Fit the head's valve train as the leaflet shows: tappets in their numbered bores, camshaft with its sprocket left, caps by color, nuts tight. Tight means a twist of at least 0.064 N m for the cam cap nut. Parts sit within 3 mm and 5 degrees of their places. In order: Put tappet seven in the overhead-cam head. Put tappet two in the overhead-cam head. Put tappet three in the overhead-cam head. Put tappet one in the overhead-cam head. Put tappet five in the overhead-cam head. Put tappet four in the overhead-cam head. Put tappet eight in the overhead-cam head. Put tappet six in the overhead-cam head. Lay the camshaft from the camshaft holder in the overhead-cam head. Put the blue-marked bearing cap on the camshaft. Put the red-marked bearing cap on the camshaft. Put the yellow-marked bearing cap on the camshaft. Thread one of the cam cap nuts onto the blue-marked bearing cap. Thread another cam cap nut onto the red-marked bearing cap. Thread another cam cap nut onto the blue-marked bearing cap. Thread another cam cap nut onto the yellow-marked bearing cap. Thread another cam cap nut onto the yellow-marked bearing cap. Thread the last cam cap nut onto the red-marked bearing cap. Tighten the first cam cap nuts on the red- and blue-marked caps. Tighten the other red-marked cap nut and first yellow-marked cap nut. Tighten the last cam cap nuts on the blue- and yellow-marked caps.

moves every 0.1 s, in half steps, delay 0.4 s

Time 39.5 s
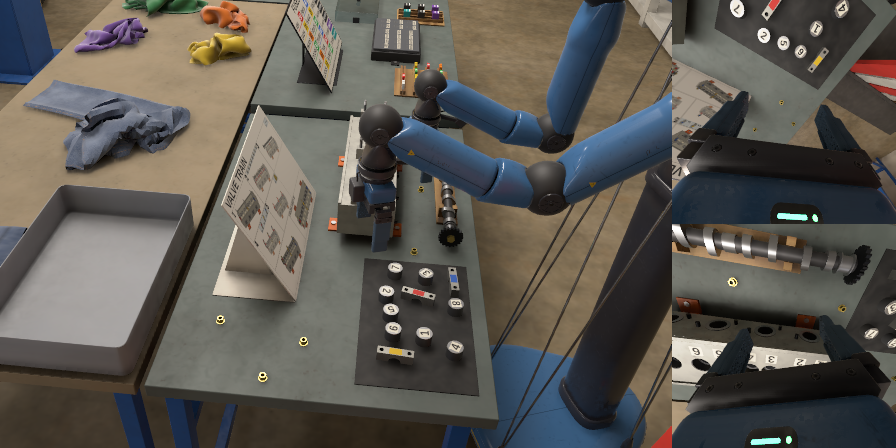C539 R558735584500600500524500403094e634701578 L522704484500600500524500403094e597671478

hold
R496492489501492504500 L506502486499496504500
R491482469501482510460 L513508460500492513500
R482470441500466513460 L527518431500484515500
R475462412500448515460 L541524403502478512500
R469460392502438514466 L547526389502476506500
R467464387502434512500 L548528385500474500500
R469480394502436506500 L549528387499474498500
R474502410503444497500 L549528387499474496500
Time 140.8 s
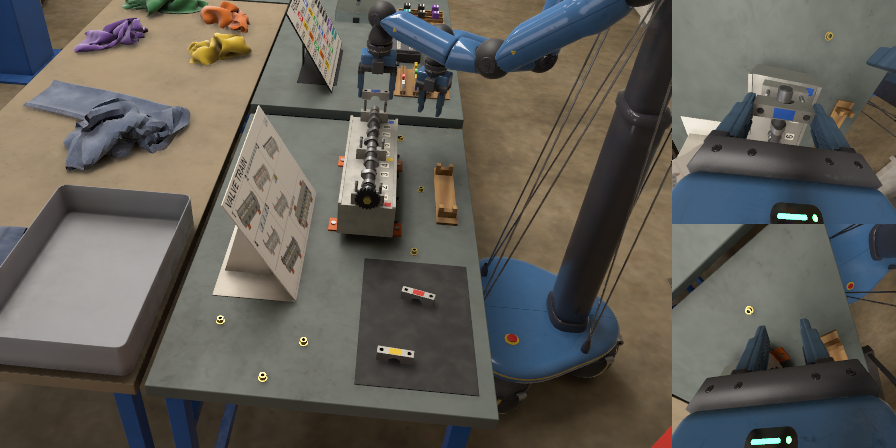C539 R576742672500600500590500457044e653700686 L533723658500600500600500492076e601672616

L500520500
L502524499
L502528499
L500526500
L500518500
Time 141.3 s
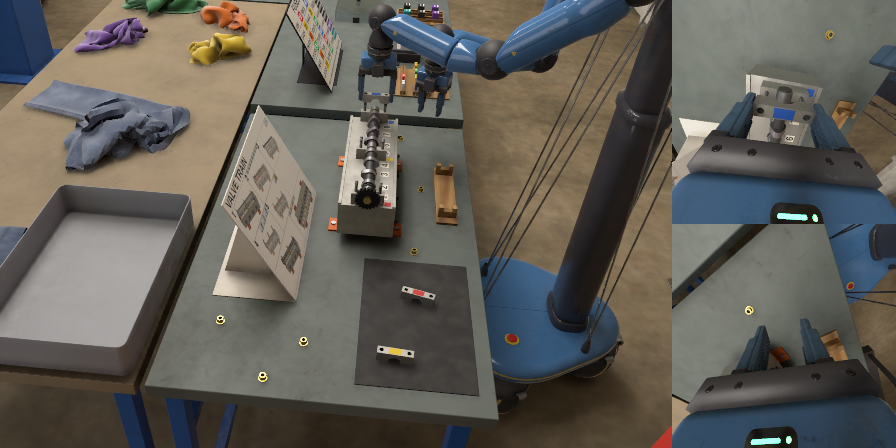C539 R576742673500600500590500457044e653700686 L534726658500600500600500491076e601673616

L500508500
hold
hold
hold
hold
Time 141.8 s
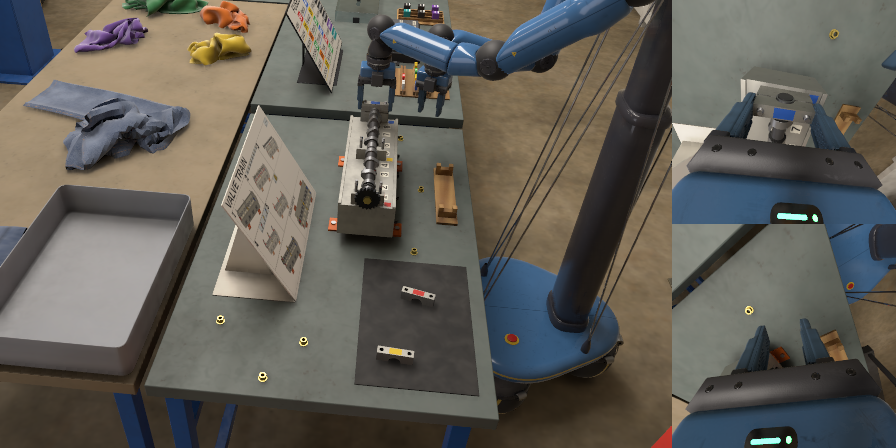C539 R576742673500600500590500457044e653700686 L534732658500600499600500491076e601673616

hold
L502498499
hold
hold
L500500500500500500514
L500500500500500500512
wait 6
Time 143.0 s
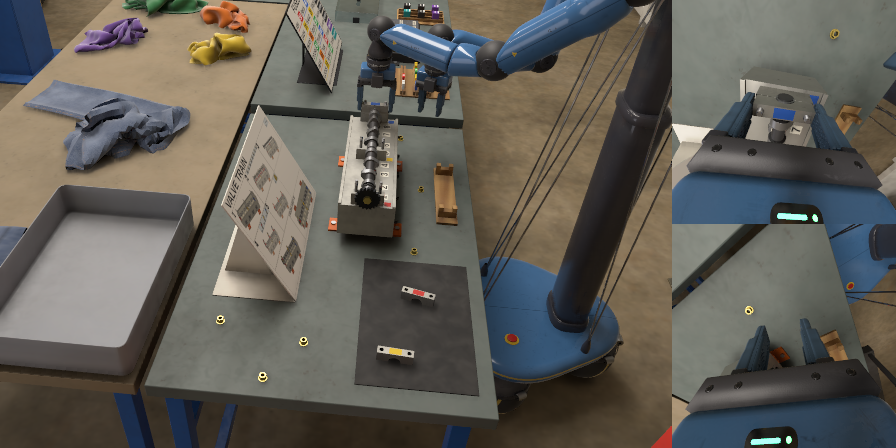C539 R576742673500600500590500457044e653700686 L534733658500600500600500491078e601673616

L502476496
L503456490500502500500
L504458475500502500503
L507470455500502500500
L509480428500504500500
L512490402500504500500
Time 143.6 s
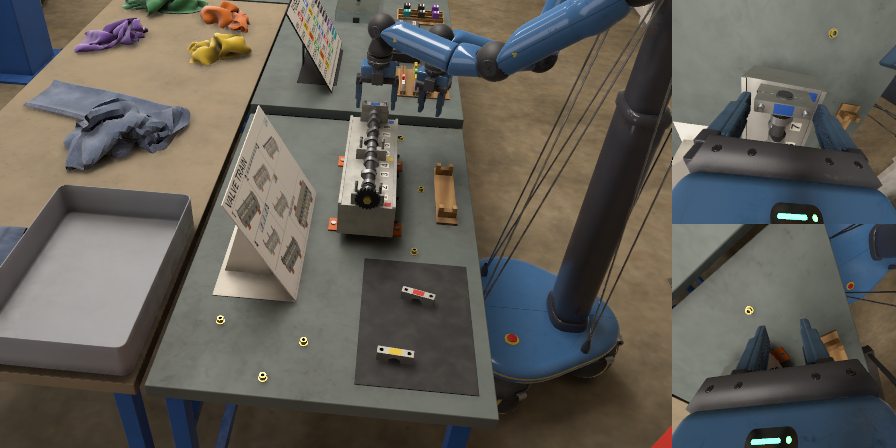C539 R576742673500600500590500457044e653700686 L534729657500600500600500491088e602674615

L514494385500504500500
L515496376500506500500
L516496374501506502500
L514496375501506504500
L514496375499506508500
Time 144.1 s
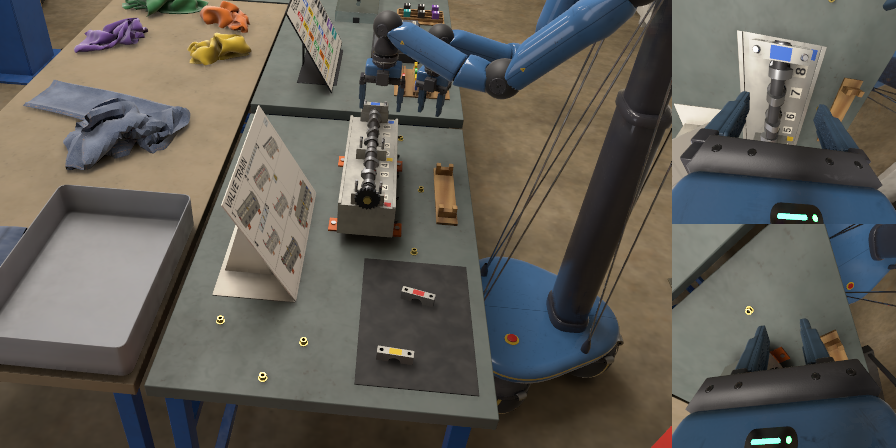C539 R576742673500600500590500457044e653700686 L536723639499600500599501488091e606681607

L514496375498506511500
L514496375497506510500
L513494373498506507500
L513496373496506505500
L515496372494506505500
